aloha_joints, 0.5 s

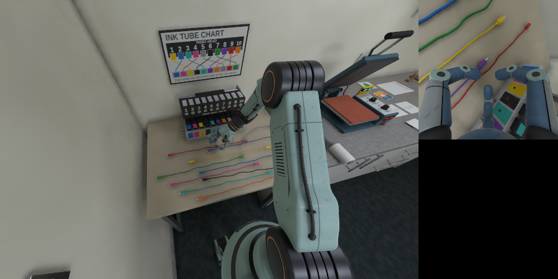R joints 12 44 99 -127 -53 101, 509 48 904, 5 63 -78, 90 32 31, 28, tips 0 -22 133, 19 11 132, -19 11 133. Torso joints 310. Base. Head -14 52. Camera 43 191 1556, 60 -15 -78, -25 -97 0
[0.210, 0.770, 1.732, -2.212, -0.916, 1.764, 0.20, 0.000, -0.022, 0.133, 0.019, 0.011, 0.132, -0.019, 0.011, 0.133, 0.310, 0.000, 0.000, 0.000, -0.251, 0.899]

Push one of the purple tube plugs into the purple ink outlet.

[0.212, 0.791, 1.703, -2.257, -0.938, 1.755, 0.20, 0.000, -0.022, 0.132, 0.019, 0.011, 0.132, -0.019, 0.011, 0.132, 0.310, 0.000, 0.000, 0.000, -0.251, 0.899]
